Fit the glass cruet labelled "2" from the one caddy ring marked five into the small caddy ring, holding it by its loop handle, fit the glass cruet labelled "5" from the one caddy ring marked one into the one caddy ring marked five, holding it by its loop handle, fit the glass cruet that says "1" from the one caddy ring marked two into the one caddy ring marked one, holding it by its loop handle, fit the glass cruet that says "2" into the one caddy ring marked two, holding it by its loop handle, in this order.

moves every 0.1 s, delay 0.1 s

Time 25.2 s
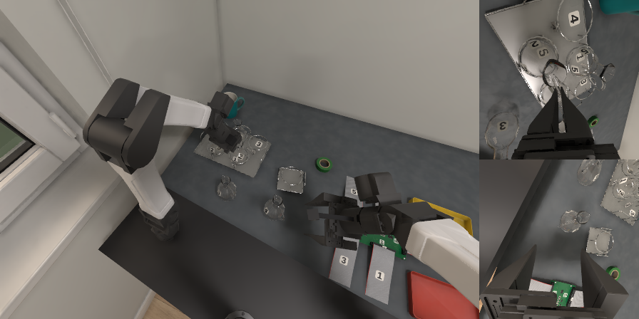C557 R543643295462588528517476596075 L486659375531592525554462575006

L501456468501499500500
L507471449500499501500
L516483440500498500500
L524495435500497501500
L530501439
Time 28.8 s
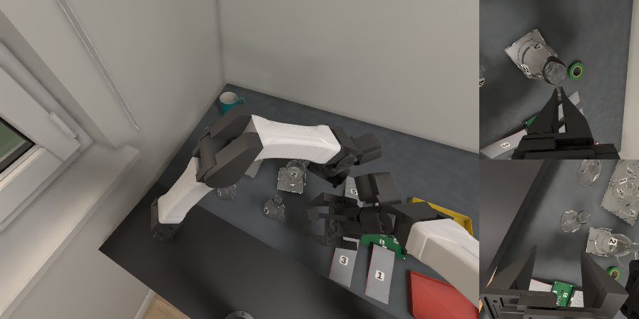C557 R543643295462588528517476596075 L558649341522591536551458575006

L496523505
L496529504
L497532503
L500532504
L502531504
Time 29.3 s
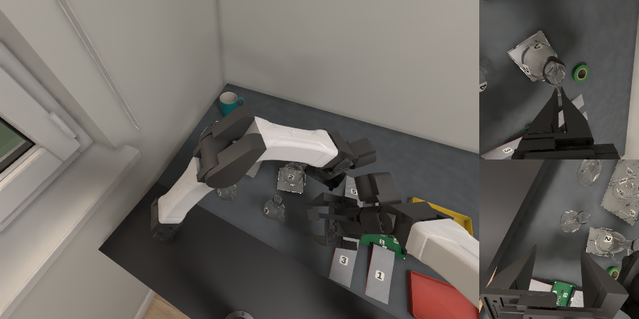C557 R543643295462588528517476596075 L556655341520591536552459575006

L502531504
L501535503
L499534503
L498526502
hold
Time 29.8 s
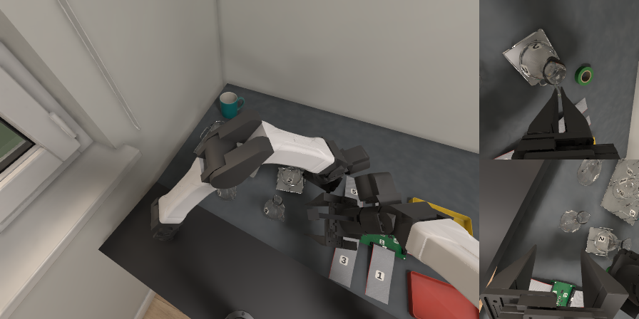C557 R543643295462588528517476596075 L556662342521591537552458575006

hold
hold
L498513502500500501526
hold
hold
hold
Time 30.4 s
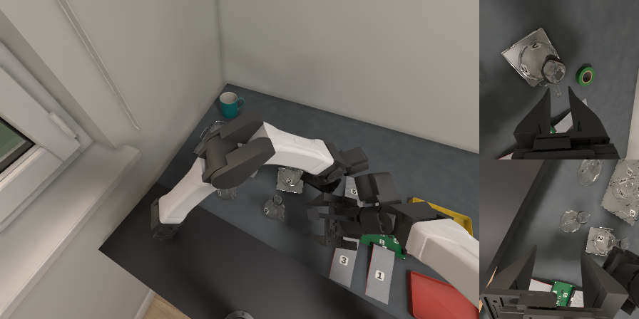C557 R543643295462588528517476596075 L557663342521590537551457575032

L498508501
L499488499502499499500
L498467497503499498500
L487459501501500500500
L475454509500501502500
L470455523500501499500
L466464535501502497500
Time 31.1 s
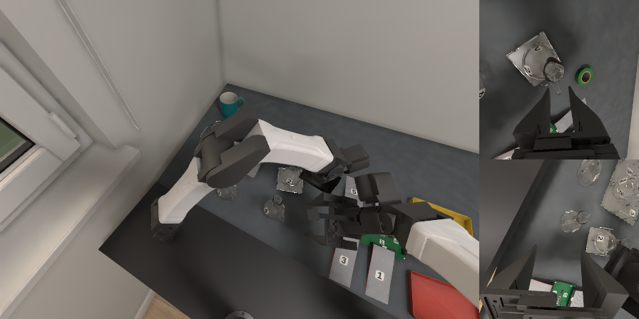C557 R543643295462588528517476596075 L554655343522590537551457574032

L456481544500501498500
L453493546
L457497544
L462494542500505497500
L465489543
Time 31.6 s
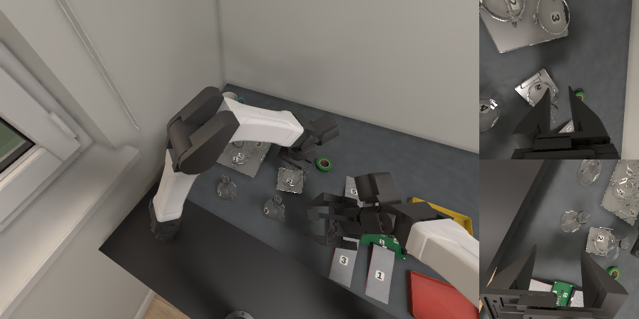C557 R543643295462588528517476596075 L534653360517591537550460577032

L466486545
L464488545502506495500
L463490544
L464492541
L467494538502506497500
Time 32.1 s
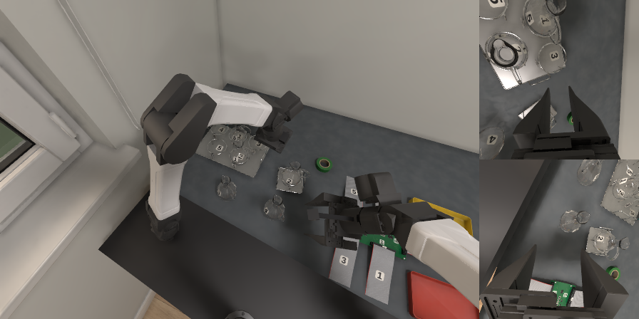C557 R543643295462588528517476596075 L517652376517591537549460577032

L472501533501506498500
L477508527499506499500
L484510520
L490511514
L496511507
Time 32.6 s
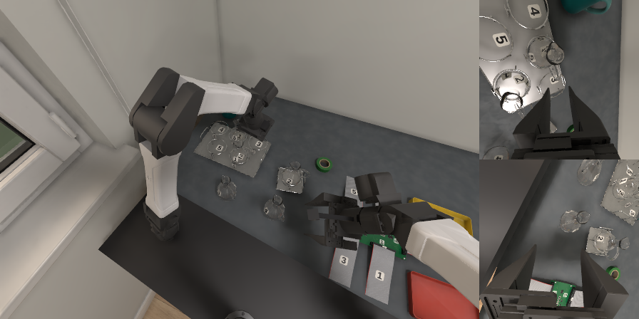C557 R543643295462588528517476596075 L506653386517592536550460577032

hold
hold
hold
L502513506500500500500
L502518512501499500500
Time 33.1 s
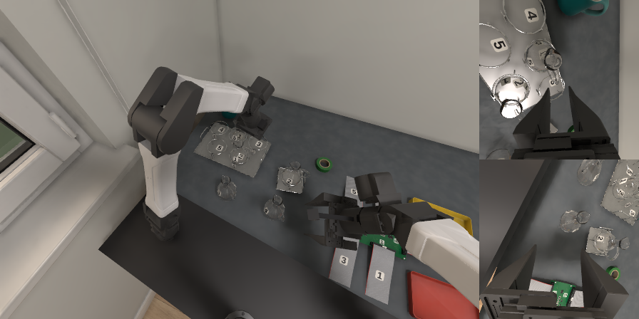C557 R543643295462588528517476596075 L505653388519591536551459576032

L503525515502498500500
L504529517
L505526517502498499500
L505520515
L504513513
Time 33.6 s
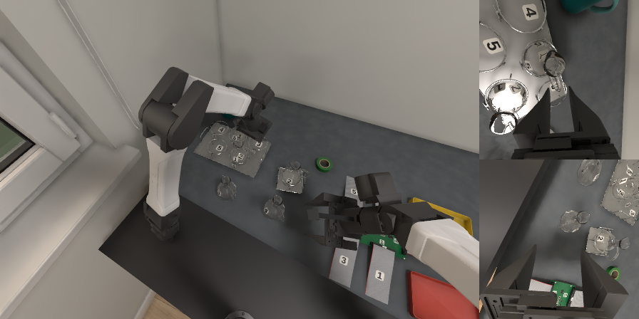C557 R543643295462588528517476596075 L506662390517592536551461576032

hold
hold
hold
L501504508502499499468
hold
